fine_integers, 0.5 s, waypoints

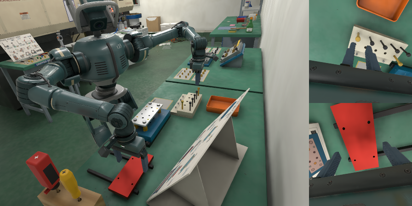R 563 -216 65, -1 1 -100, -92 -38 0, 100. L 412 356 131, 0 -1 -100, 47 -88 1, 25. Base. Camera 963 -400 565, -67 53 -52, 65 75 -9
56342,-21625,6526,-26129,17429,131,9971,41240,35599,13093,30414,7595,2,2461,0,0,0

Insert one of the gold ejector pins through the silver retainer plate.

56368,-21618,6515,-26132,17431,132,9971,41352,36488,11214,30465,7621,22,2461,-27,10,3
